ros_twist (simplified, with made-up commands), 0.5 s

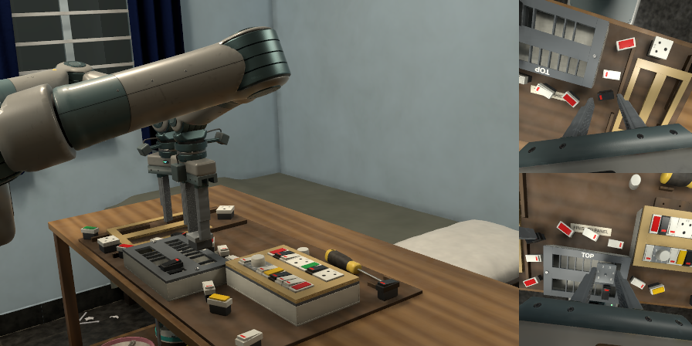R 510 -54 116, 0 0 -100, -2 -100 0, 43. L 566 166 84, 0 0 -100, -40 92 0, 55. Base. Camera -80 -1215 544, 53 81 -23, 83 -56 -6

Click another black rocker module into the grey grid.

right_twist: {linear: {x: -0.003, y: -0.005, z: -0.086}, angular: {x: 0.01, y: 0.02, z: 0.00}}
right_gripper: {position: 0.034}
left_twist: {linear: {x: 0.000, y: 0.000, z: -0.068}, angular: {x: 0.00, y: 0.00, z: 0.00}}
left_gripper: {position: 0.055}
cmd_vel: {linear: {x: 0.000, y: 0.000}, angular: {z: 0.000}}
